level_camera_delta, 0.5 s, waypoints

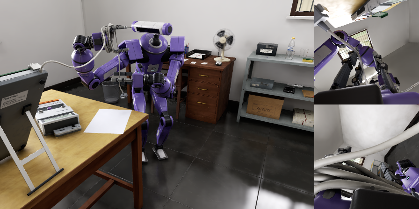R -167 161 1236, 99 -13 -9, 12 99 -9, 99. L -235 397 1279, -99 2 10, -11 -13 -99, 39. Camera 1376, 0 40 92, 100 -1 0

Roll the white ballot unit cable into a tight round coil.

R500500500500500501504 L502504517461501504525
